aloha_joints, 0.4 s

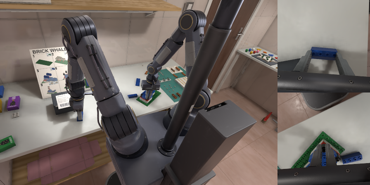R joints -31 38 -23 126 -16 24 46, 352 -137 867, 0 -1 -100, 32 95 -1, 8. L joints -6 39 -27 116 -6 23 64, 391 290 831, 0 0 -100, -96 28 0, 56. Torso joints 537. Base. Camera -280 375 1551, 64 -44 -63, -47 -87 13
[-0.099, 0.677, -0.476, 2.032, -0.109, 0.396, 1.121, 0.51, -0.546, 0.659, -0.395, 2.194, -0.276, 0.418, 0.804, 0.07, 0.537, 0.000, 0.000, 0.000]

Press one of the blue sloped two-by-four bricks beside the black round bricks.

[-0.095, 0.686, -0.474, 2.031, -0.108, 0.388, 1.121, 0.40, -0.547, 0.650, -0.395, 2.195, -0.276, 0.426, 0.802, 0.00, 0.538, 0.000, 0.000, 0.000]
